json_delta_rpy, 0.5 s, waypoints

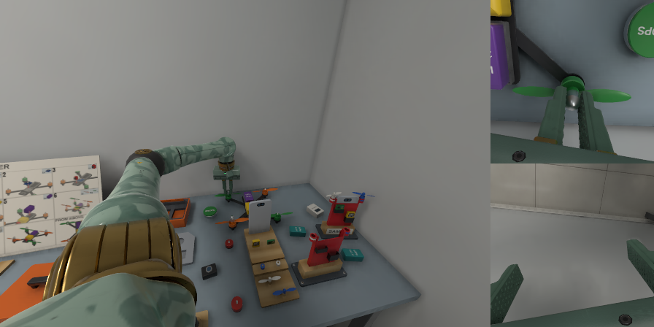R 398 -380 137, 0 0 -100, 0 100 0, 110. L 396 646 62, 0 0 -100, -87 49 0, 14. Base. Head 60 26. Camera 157 79 501, 45 78 -44, 86 -50 0

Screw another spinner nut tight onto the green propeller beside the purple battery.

{"right": {"position": {"x": -0.1, "y": 0.0, "z": 0.1}}, "left": {"position": {"x": 0.4, "y": -0.2, "z": 0.4}, "rotation": {"roll": 0.0, "pitch": 0.0, "yaw": -62.0}, "grip": 0.00}, "head": {"pan": -0.1, "tilt": 0.0}}
